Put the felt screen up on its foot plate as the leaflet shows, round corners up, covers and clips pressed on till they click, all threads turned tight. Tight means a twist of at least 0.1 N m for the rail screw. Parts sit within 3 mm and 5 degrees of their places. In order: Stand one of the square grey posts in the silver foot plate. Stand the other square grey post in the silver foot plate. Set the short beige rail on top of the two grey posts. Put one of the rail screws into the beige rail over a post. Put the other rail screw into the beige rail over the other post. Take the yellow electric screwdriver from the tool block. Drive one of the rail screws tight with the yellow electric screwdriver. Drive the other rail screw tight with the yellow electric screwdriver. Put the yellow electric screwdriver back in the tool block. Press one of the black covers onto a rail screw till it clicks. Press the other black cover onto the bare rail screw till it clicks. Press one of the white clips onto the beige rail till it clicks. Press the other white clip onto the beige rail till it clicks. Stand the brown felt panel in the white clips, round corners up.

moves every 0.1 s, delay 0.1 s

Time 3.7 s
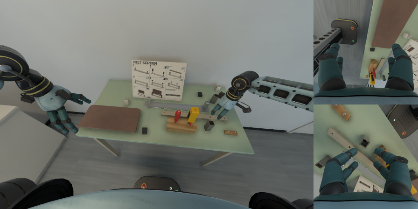C551 R587627333500600500425500434032t519476630i519525630m481525630r481475630e619546269 L417588306516599503484499599111t519566631i519434631m481434631r481566631e373556239

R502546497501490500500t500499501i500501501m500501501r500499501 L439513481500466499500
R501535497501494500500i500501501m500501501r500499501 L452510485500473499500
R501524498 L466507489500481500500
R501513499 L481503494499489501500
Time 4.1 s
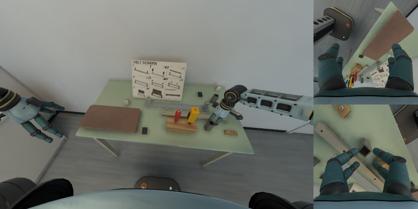C551 R588641333500600500431500428032t519476631i519524631m481524631r481476631e617551272 L399592301516598509450500587111t519566631i519434631m481434631r481566631e376563224

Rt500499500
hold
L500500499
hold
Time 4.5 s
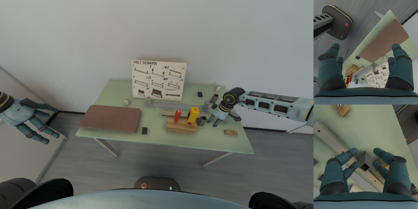C551 R588643333500600500431500428033t519475631i519525631m481525631r481475631e617551272 L396593300515599509447500585111t519566631i519434631m481434631r481566631e376563223

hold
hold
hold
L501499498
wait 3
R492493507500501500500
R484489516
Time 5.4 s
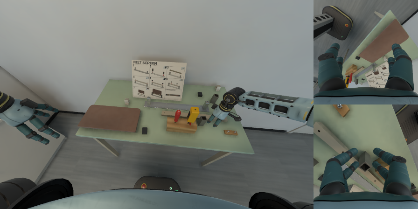C551 R588643333500600500431500428033t519475631i519525631m481525631r481475631e617551272 L397593300515599509447500585111t519566631i519434631m481434631r481566631e376563223

R477489523500502500500
R476495523500503500500
R483503516
R492510507
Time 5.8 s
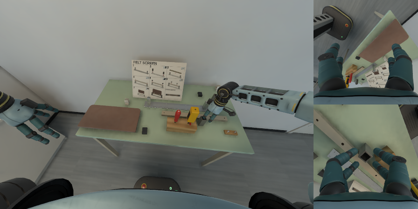C551 R581640340500600500429500429033t519475631i519525631m481525631r481475631e612551279 L397593300515599509447500585111t519566631i519434631m481434631r481566631e376563223

R499509501
R501505499
hold
hold
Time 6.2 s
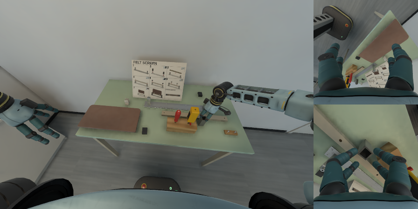C551 R579643342500600500429500430033t519475631i519525631m481525631r481475631e609552281 L397593300515599509447500585111t519566631i519434631m481434631r481566631e376563223

hold
R501508499500497500500
R501516499500495500500
R501520499
R501519499500498500500
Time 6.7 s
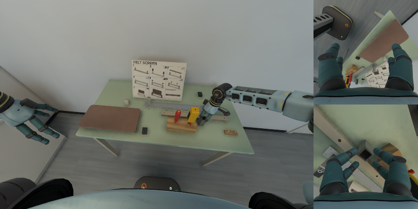C551 R579645342500600500431500428033t519475631i519525631m481525631r481475631e609554282 L397593300515599509447500585111t519566631i519434631m481434631r481566631e376563223

R501516499
R501513498
R501508498
hold
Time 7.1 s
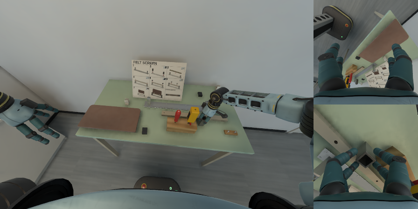C551 R579652342500600500432500427033t519475631i519525631m481525631r481475631e607557283 L397593300515599509447500585111t519566631i519434631m481434631r481566631e376563223

hold
hold
Rt500507500i500494500m500494500r500506500
Rt500505499i500496499m500496499r500504499
Rt500511497i500484495m500484495r500516495
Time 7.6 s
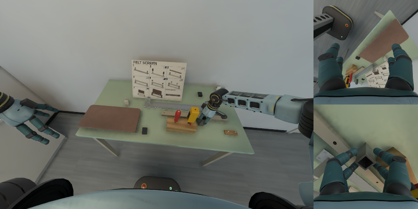C551 R579653342500600500432500427029t519478631i519523631m481523631r481477631e607557283 L397593300515599509447500585111t519566631i519434631m481434631r481566631e376563223

Rt500505500i500495500m500495500r500505500
Rm500500501r500498501
Rt500499501i500501501m500500501r500500501
Rt500508496i500486494m500485494r500516494
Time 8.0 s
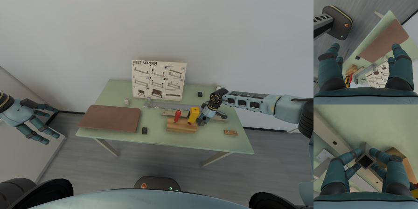C551 R579653342500600500432500427016t519484631i519516631m481517631r481482631e607557283 L397593300515599509447500585111t519566631i519434631m481434631r481566631e376563223

Rt500517492i500473486m500472486r500529486
Rt500520489i500469482m500468481r500532481
Rt500518491i500472484m500471483r500530483
Rt500512495i500480490m500479490r500522489
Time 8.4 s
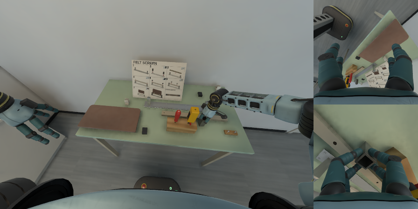C551 R579653342500600500432500427009t519487629i519512629m481513629r481486630e607557283 L397593300515599509447500585111t519566631i519434631m481434631r481566631e376563223

Rt499510496i500482491m500481491r500520490
hold
hold
R500487499
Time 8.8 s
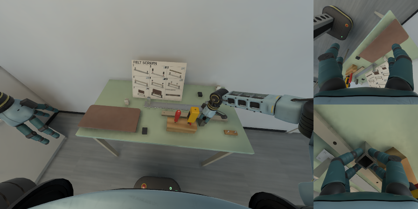C551 R579653342500600500432500427009t519487629i519513629m481513629r481486630e607557283 L397593300515599509447500585111t519566631i519434631m481434631r481566631e376563223

R500473499
R500457499e508478492 Le500499502
R500446499t500513494i500479489m500478488r500523488
R500442499t500515493i500475486m500474485r500526485
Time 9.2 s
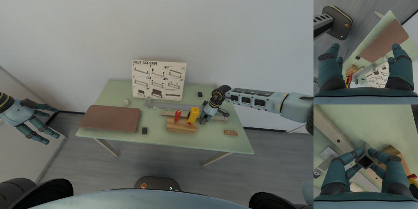C551 R579643342500600500432500427009t519487629i519513629m481513629r481486630e610551280 L397593300515599509447500585111t519566631i519434631m481434631r481566631e376563223

R500444499t499517492i500473484m500472483r500529483
R500456500
R500469499
R500483499
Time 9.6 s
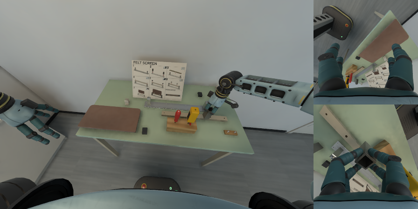C551 R579625342500600500432500427009t519487629i519512629m481513629r481486629e613545277 L397593300515599509447500585111t519566631i519434631m481434631r481566631e376564223

hold
hold
hold
hold
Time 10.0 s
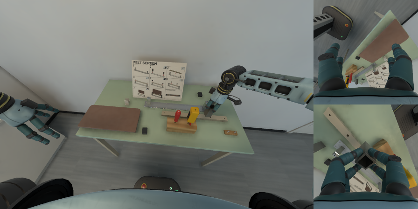C551 R579622342500600500432500427009t519487629i519512629m481513629r481486629e613545277 L397593300515599509447500585111t519566631i519434631m481434631r481566631e376564223

B505500499
B515501498
B525502497
L500501504500500500500 B534503496
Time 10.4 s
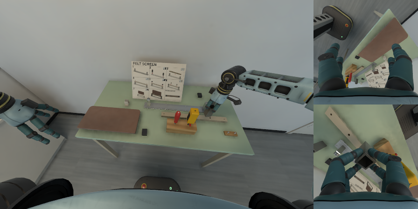C550 R579621343500600500432500427009t519487629i519512629m481513629r481486629e613545278 L397593301515598510447500585111t519566631i519434631m481434631r481566631e376564224

B542504495
B548504495
B552504494
B554504493
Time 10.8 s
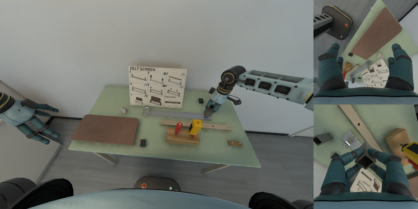C551 R579622342500600500432500427009t519487629i519512629m481513629r481486629e613545277 L397593300515598509447500585111t519566631i519434631m481434631r481566631e376564223

B555504493
B553504494
B549504494
B544504495
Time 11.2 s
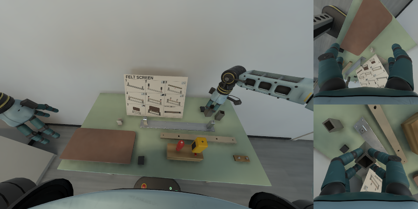C551 R579622342500600500432500427009t519487629i519512629m481513629r481486629e613544276 L397593299515598509447500585111t519566631i519434631m481434631r481566631e376564222

B537503496
B528502497
Rt499516492r501530482 B518501498
hold
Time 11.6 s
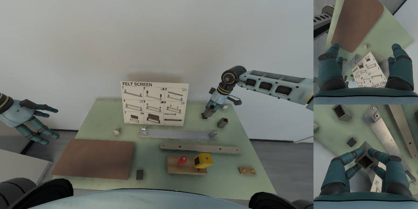C551 R579622341500600500432500427009t519487629i519512629m481513629r481486629e613544274 L397593299515598509447500585111t519566631i519434631m481434631r481566631e376564220

hold
hold
hold
hold
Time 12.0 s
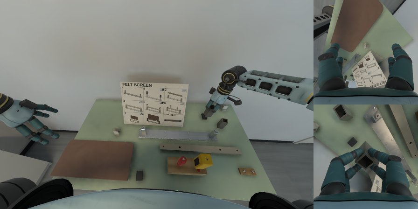C551 R579621342500600500432500427009t519487629i519512629m481513629r481486629e613545277 L397593300515598510447500585111t519566631i519434631m481434631r481566631e376564223

hold
hold
hold
hold
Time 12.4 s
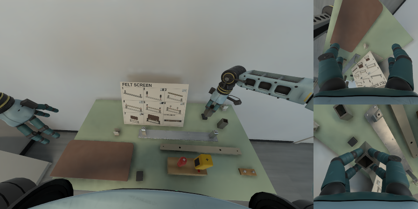C551 R579622342500600500432500427009t519487629i519512629m481513629r481486629e613545276 L397593300515598509447500585111t519566631i519434631m481434631r481566631e376564223

hold
hold
hold
R482499496500492500500
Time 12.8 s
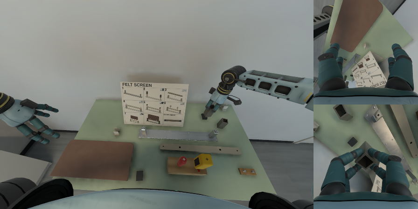C551 R579622342500600500432500427009t519487629i519512629m481513629r481486629e613545277 L397593300515598509447500585111t519566631i519434631m481434631r481566631e376564223

R463499492500484500500
R444499488500477500500
R435499487500473500500
R430499486500471500500
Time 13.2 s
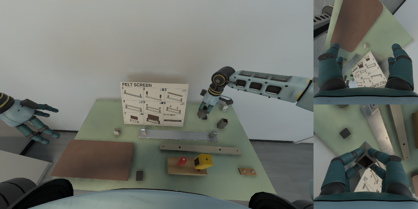C551 R562622339501600500452500412009t519487629i519512629m481513629r481486629e608544282 L397593300515598509447500585111t519566631i519434631m481434631r481566631e376564223

R430500486500470501500e467495527
R430499486500469501500e463495527
R430499486500469501500
R430499486500469501500
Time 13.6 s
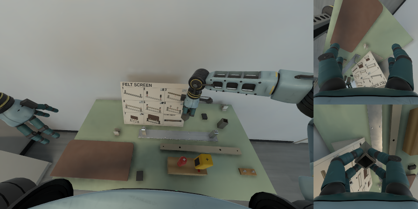C551 R540622335501600500484500401009t519487629i519512629m481513629r481486629e599543289 L397593300515598509447500585111t519566631i519434631m481434631r481566631e376564223

R430500486500469501500
R430499486500469501500
R430499486500470501500
R430499485501470501500
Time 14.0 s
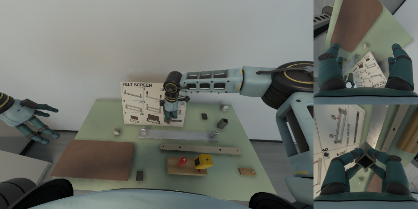C551 R514622330501600499523499403009t519487629i519512629m481513629r481486629e582544298 L397593300515598509447500585111t519566631i519434631m481434631r481566631e376564223

R430500486501470501500
R432501486501471501500
R438504488500474501500
R457511491500482501500t499515493i501473484m501472483r501530481
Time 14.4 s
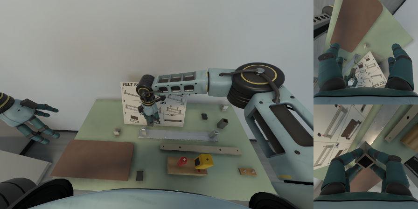C551 R486623325501600500560499420009t519487629i519512629m481513629r481486629e556548302 L397593300515598509447500585111t519566631i519434631m481434631r481566631e377564223

R477516495501490501500
R493513498
R500506499
hold
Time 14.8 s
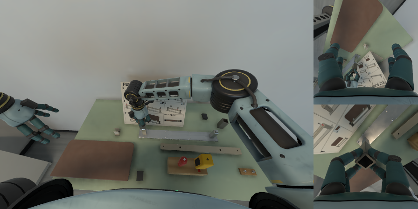C551 R480628324501600500567500426009t519487629i519512629m481513629r481486629e550551301 L397593300515598509447500585111t519566631i519434631m481434631r481566631e377564223

hold
hold
R502500500499500501500
R504501501
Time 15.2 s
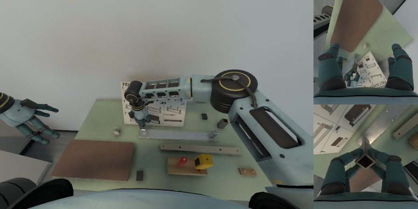C551 R480628324500600500567500426009t519487629i519512629m481513629r481486629e551551302 L397593300515598509447500585111t519566631i519434631m481434631r481566631e377564223

R504502501499500501500
hold
R501504499
R501507499
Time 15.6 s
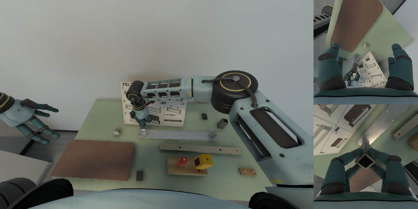C551 R481629324499600499567500426009t519487629i519512629m481513629r481486629e551552302 L397593300515598509447500585111t519566631i519434631m481434631r481566631e377564223

R501511499i501473484m501472483r501530482
R501514499i501473484m501472483r501530482
R501521499i501473484m501472483r501530482
R501527499i501473484m501472483r501530482
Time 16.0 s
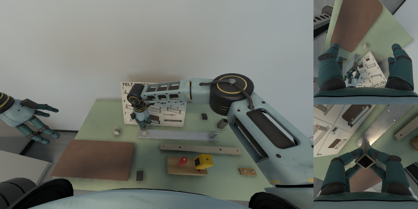C551 R481634324500600499567499426009t519487629i519512629m481513629r481486629e550555301 L397593300515598509447500585111t519566631i519434631m481434631r481566631e377564223

R501533499i501473484m501472483r501530482
R501535499i501473484m501472483r501530482
R501530499i501473484m501472483r501530482
R501524499t499515494i501473484m501472483r501530482
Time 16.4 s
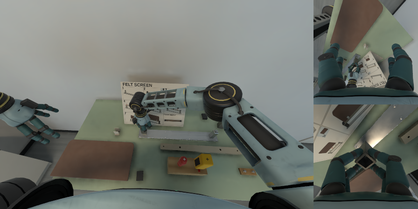C551 R481645324500600498567499426009t519487629i519512629m481513629r481486629e548561301 L397593300515598509447500585111t519566631i519434631m481434631r481566631e377564223

R501517499i501473484m501472483r501530482
R501513499i501473484m501472483r501530482
R501508499i501473483m501472482r501530481
Rt499515493i501473483m501472482r501530481
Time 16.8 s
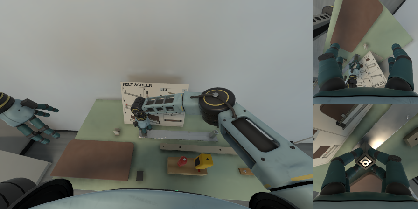C551 R481652324500600499567499426009t519487629i519512629m481513629r481486629e547565300 L397593300515598509447500585111t519566631i519434631m481434631r481566631e377564223

Ri501473483m501472482r501530481
R501501500i501473484m501472483r501530481
Ri501473484m501472483r501530481
Rt499511495i501479489m501478488r501523487
Rt500504499i500492497m500492497r500508497
Rt500499500i500501500m500501500r500499500
Rt500497500i500503500m500503500r500497500
Rt500495500i500504500m500504500r500496500
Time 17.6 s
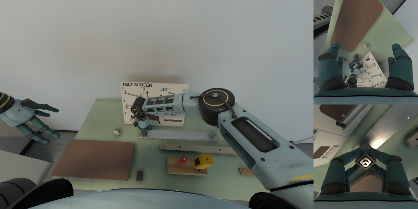C551 R481652325499600499567500426013t519485629i519514629m481515629r481484629e546565300 L397593300515598509447500585111t519566631i519434631m481434631r481566631e377564224

Rt500496500
hold
Rr500499500
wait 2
R501485499t500496501i500505501m500504501r500496501
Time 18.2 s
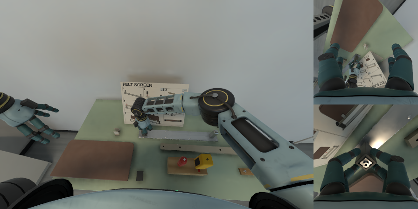C551 R481652324499600499567500426019t519481629i519517629m481518629r481481629e546566300 L397593300515598509447500585111t519566631i519434631m481434631r481566631e377564223

R504471499t500495501i500506501m500505501r500495501
R520466501500501500500t500495501i500506501m500506501r500495501
R541471502500502500500i500505501m500504501r500496501e540475507
R559479505500503500500t499498501i500503501m500503501e554476504
